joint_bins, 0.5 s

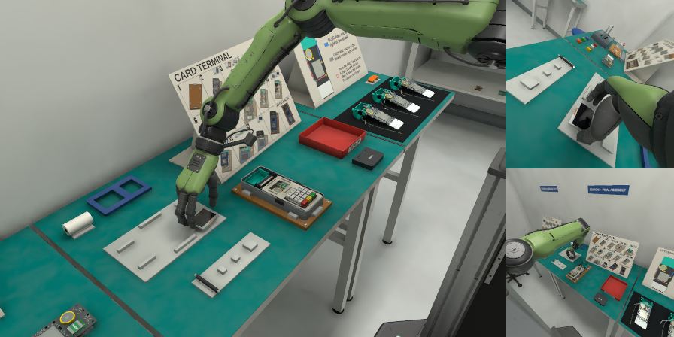R joints -53 91 72 22 86, 354 -597 854, 0 0 -100, 99 12 0, 66, tips 15 7 124, 24 87 126, 6 87 125, -10 40 67. Torso joints 732. Base. Camera 804 -78 1443, -63 -52 -57, -64 77 0

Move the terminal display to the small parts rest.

128 128 128 128 128 175 128 128 128 128 128 128 128 128 128 128 128 128 121 128 128 128
